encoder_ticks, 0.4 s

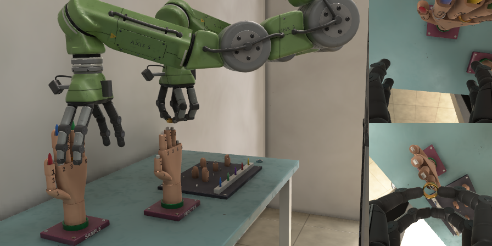R joints -48 -15 85 39 126 140 -150, 365 123 1023, 0 0 -100, 81 -58 0, 19, tips 18 -17 131, 18 18 130, -18 6 130, -18 -6 130. L joints 27 -24 88 45 127 139 -171, 437 382 1011, 0 0 -100, 0 -100 0, 126, tips 18 74 147, 18 -74 147, -18 -74 147, -18 74 147. Torso joints 810. Base. Camera -38 1029 1185, 39 -91 -16, -92 -39 -3
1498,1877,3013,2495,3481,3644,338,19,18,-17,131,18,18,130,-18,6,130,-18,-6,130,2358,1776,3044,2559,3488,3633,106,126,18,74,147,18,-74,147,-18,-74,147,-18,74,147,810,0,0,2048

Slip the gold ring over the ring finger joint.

1507,1833,2995,2569,3528,3598,366,4,18,-14,129,18,13,128,-18,2,128,-18,-2,128,2358,1775,3045,2560,3487,3634,106,126,18,74,147,18,-74,147,-18,-74,147,-18,74,147,810,0,0,2048
